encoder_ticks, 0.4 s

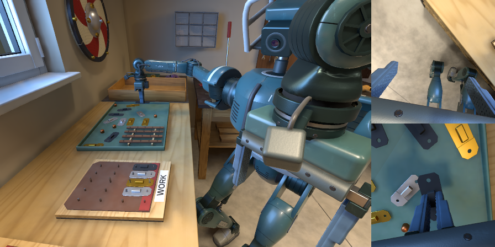R joints 80 110 -77 84 -87 94 10, 223 -677 73, 0 0 -100, -59 -81 0, 11. L joints 143 47 -119 99 -55 97 -135, 415 243 250, 0 0 -100, 0 -100 0, 110. Torso joints 243. Base. Camera 613 307 455, -52 -72 -46, -82 58 2
2956,3303,1177,2998,1059,3119,2162,11,3670,2579,693,3175,1423,3150,517,110,243,0,0,2048

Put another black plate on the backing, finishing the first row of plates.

2986,3275,1213,3183,1070,3173,2376,0,3669,2580,692,3178,1422,3148,518,110,244,0,0,2048
